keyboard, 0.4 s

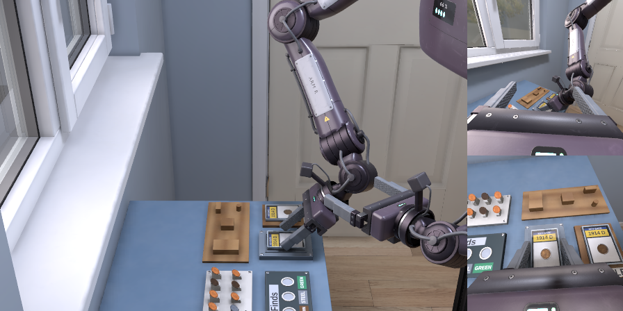R 101 913 1207, -69 72 2, 3 -1 100, 58. L 208 686 1027, -56 7 83, 83 6 56, 110. Camera 948, -1 51 86, 100 2 0

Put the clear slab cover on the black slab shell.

R> f1 z15
